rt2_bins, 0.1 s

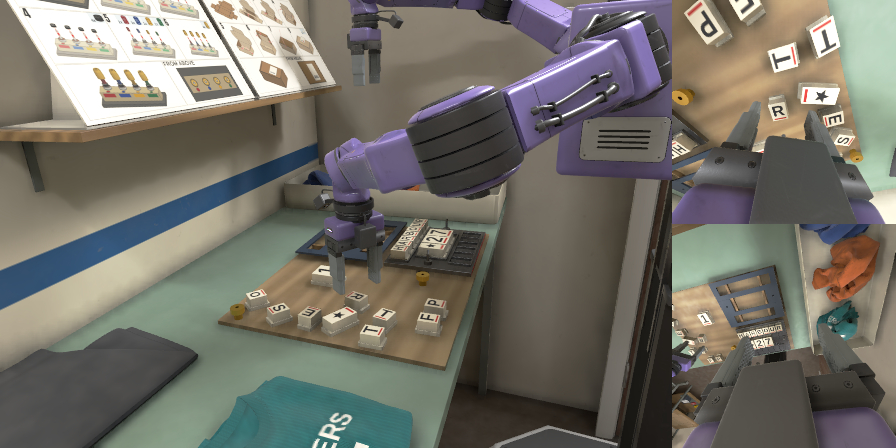R 596 -215 399, 0 0 -100, 0 -100 0, 94. L 433 262 76, 0 -1 -100, 58 82 0, 64. Base. Camera 118 952 452, 43 -84 -33, -90 -44 -5

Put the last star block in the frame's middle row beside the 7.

0 128 128 128 128 128 128 0 129 135 125 128 128 134 81 128 128 128
